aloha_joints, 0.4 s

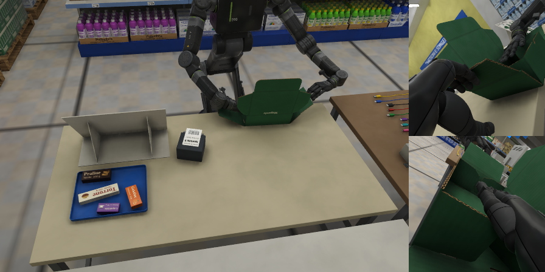R joints 40 23 -47 57 111 -57 -82, 514 -62 789, 2 48 -88, 25 85 47, 29, tips 56 104 74, 26 142 99, 4 153 102, -18 145 98, -41 125 82. L joints 35 32 -14 45 118 -82 -99, 531 268 858, 23 -66 -71, -24 67 -70, 65, tips 15 -6 125, 21 -86 126, 4 -86 126, -12 -87 122, -28 -89 109. Torso joints 334. Base. Camera 1632 -639 1843, -68 19 -71, 25 97 2
[0.620, 0.558, -0.249, 0.787, 2.055, -1.438, -1.734, 0.68, 0.015, -0.006, 0.125, 0.021, -0.086, 0.126, 0.004, -0.086, 0.126, -0.012, -0.087, 0.122, -0.028, -0.089, 0.109, 0.703, 0.408, -0.816, 1.000, 1.943, -0.992, -1.426, 0.30, 0.056, 0.104, 0.074, 0.026, 0.142, 0.099, 0.004, 0.153, 0.102, -0.018, 0.145, 0.098, -0.041, 0.125, 0.082, 0.334, 0.000, 0.000, 0.000]

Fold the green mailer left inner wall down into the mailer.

[0.813, 0.453, -0.351, 0.623, 1.988, -1.611, -1.757, 0.68, 0.015, -0.007, 0.125, 0.021, -0.086, 0.126, 0.004, -0.087, 0.126, -0.012, -0.088, 0.122, -0.028, -0.089, 0.109, 0.694, 0.401, -0.812, 0.987, 1.949, -0.992, -1.440, 0.30, 0.055, 0.104, 0.075, 0.027, 0.144, 0.096, 0.004, 0.153, 0.102, -0.018, 0.145, 0.098, -0.041, 0.127, 0.075, 0.334, 0.000, 0.000, 0.000]
